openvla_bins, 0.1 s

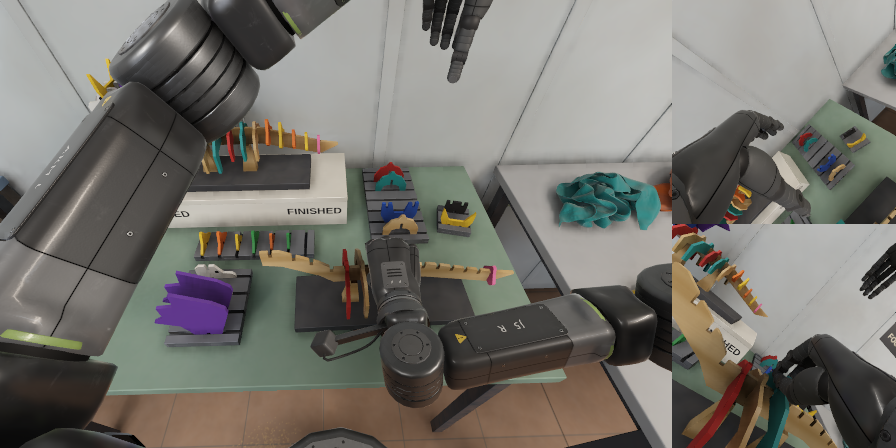R 72 62 549, 4 4 100, -7 -100 4, 0, tips 21 51 121, 24 58 127, 4 42 121, -10 43 56, -22 42 51. L 160 -230 420, 1 67 74, -24 72 -65, 96, tips 15 12 123, 21 -106 124, 4 -106 125, -13 -107 122, -28 -104 102. Base. Head 14 46. Camera 1402, -1 -67 -74

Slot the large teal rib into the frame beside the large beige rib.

128 127 127 128 128 128 0 127 122 131 128 132 129 128 131 129 128 127 130 128 128 129 128 128 128 128 128 128 255 128 128 128 128 128 128 128 128 128 128 128 128 128 128 128 128 128 128 128 128
